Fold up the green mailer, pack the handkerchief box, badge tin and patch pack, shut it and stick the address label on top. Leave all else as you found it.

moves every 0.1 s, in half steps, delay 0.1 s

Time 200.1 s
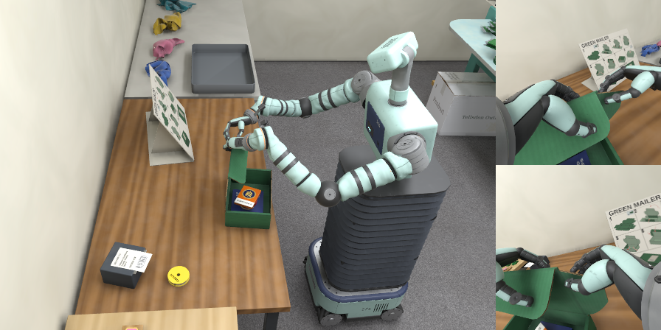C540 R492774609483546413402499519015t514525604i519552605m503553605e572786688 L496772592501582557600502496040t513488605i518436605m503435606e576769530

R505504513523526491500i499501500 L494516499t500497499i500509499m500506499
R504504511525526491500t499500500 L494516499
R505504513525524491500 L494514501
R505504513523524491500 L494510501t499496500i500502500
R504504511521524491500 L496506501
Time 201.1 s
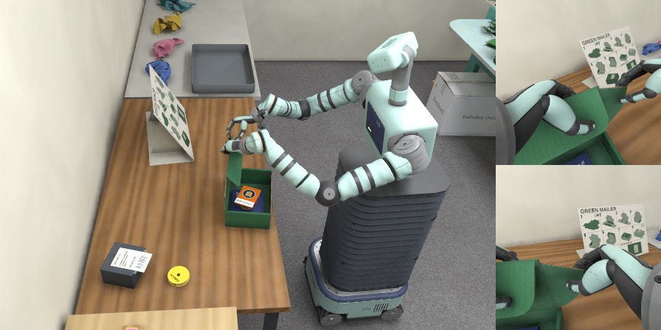C540 R492777615466571438412500548016t513525605i518553605m503554605e569784681 L493773590501582557600502496036t515489604i518441605m503440605e576769531

Rm500500501 L501458477t497498500m500501501
L502444461t498491499i499503499m500501500
R502496500 L502434444t498489499i499505499
L501442428504494501500t499489499i500506499m500502499
L500460416506488501500t500492499i500505499m500503499
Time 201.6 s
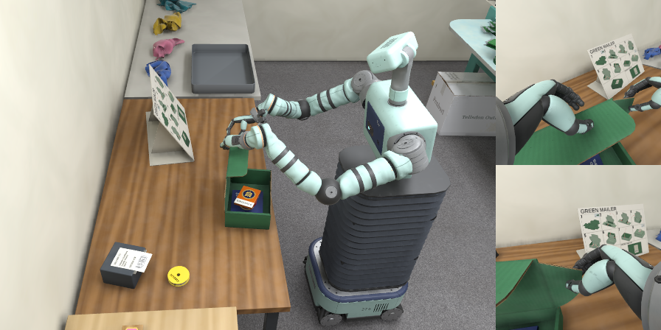C540 R492777615466571438412500548016t513525605i518553605m503554606e569784681 L493759575499581559600502499023t513479604i518446604m503442604e575761524

L500478406506484501500t500492499i500505500m500504500
L502490422506486501500t499500501i500498501m500502501e516508470
L502496463t499501501i500498501m500499501
L503498493500498500500t499504501i500497501m500499500
Lt500499500i500500501m500501500
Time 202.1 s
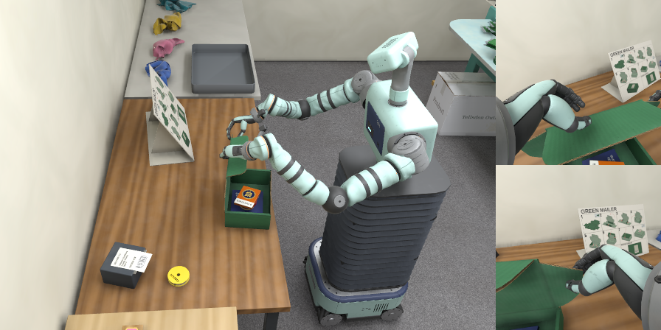C540 R492777615466571438412500548016t513525605i518553605m503554606e569784681 L492757563494579561600502507020t513478604i518446605m503443605e579762517

Lt501493498i500504499m500503499
Lt500500501i500499500m500500501
L504496499t500501500m500500501
L503496483502496500500t499503501
R502496502 L501496459504492499500
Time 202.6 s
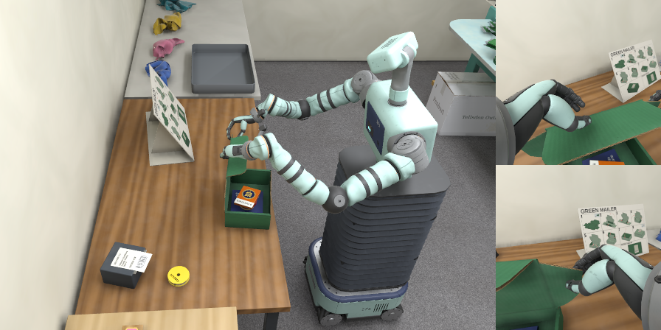C540 R492777615466571438412500548016t513525605i518553605m503554606e569784681 L492757560493578562600502509019t513477604i518445605m503444606e579762516

L502496444504488501500
L502496442504488501500m500500499
L501494430506486501500
L500496416506482501500
L499510408508480500500
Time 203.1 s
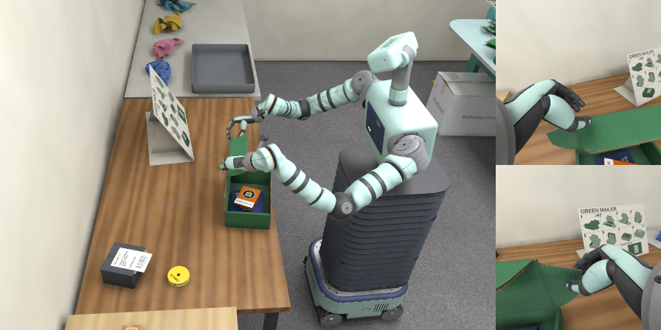C540 R492777615466571438412500548016t513525605i518553605m503554606e569784681 L492756543485575564598502521019t513477604i518445605m503445605e584763508

L495524409508478500500
L492540416508478500500
L490552426508478500500
L494540452504484499500
L500514482
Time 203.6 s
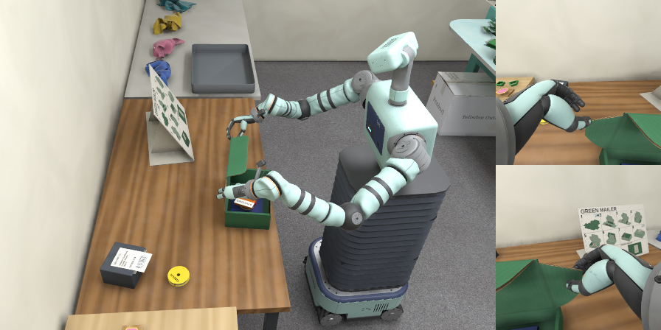C540 R492777615466571438412500548016t513525605i518553605m503554606e569784681 L489767521473571565592499539019t512477604i518445605m503445605e590768503

hold
hold
hold
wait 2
R503498503 L501494506
hold
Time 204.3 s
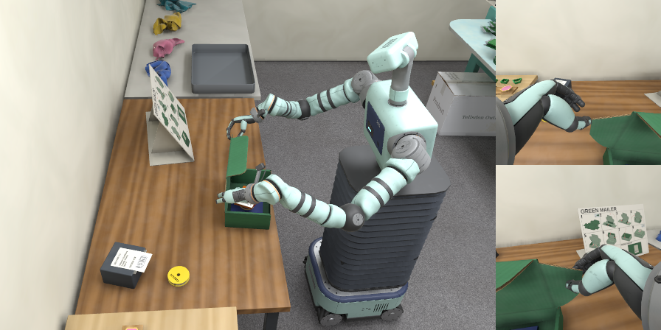C540 R492777615466571438412500548016t513525605i518553605m503554606e569784682 L489767522472571565592499539019t512477604i518445605m503445605e590768503

hold
hold
L503500503
R504496499 L504516518t500498500i500501500
R503496497500498500500 L503534534t501493499i500504499m500501500
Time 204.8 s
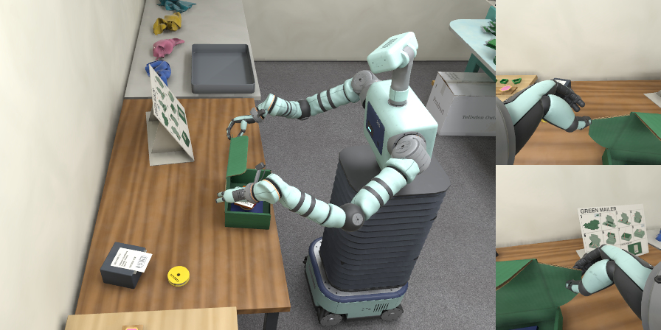C540 R493777615466571438412500548016t513525605i518553605m503554606e569784682 L489770524472571565592500540018t513476604i518445605m503445605e590769504

L501542541t500499500i500501500m500500501
Rt500503500i500498500m500496499 L500540539t500495499i500503499m500502500
Rt500505500i500496500m500494499 L501524524t500500501i500500501
Rt500505500i500496500m500496500 Lt500497501i500503501m500505500
Rt500505500i500496500m500501500 Lt500497500i500503500m500505500
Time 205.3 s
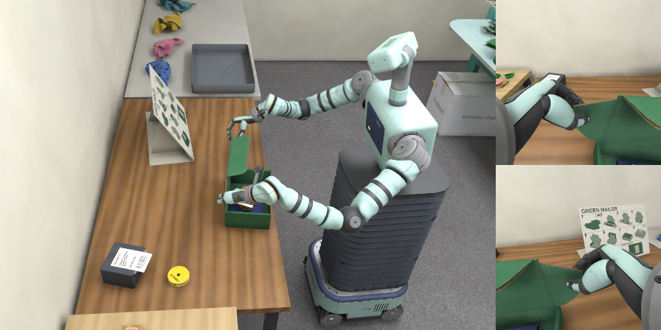C540 R492777615467571438412500547009t513529605i518550605m503550605e569784682 L489777531472571565592500540012t513472605i518447606m503447605e591775507

Rt500505500i500495500 Lt500495500i500506500m500505500
Rt500505500i500495500 Lt500494500i500506500m500505500
Rt500505500i500495500 Li500505500m500505500
Rt500503500m500499500 Lt500500499i500506500m500500499
Rt500505498i499497498m500497499 Lt500495498i500503499m500502499
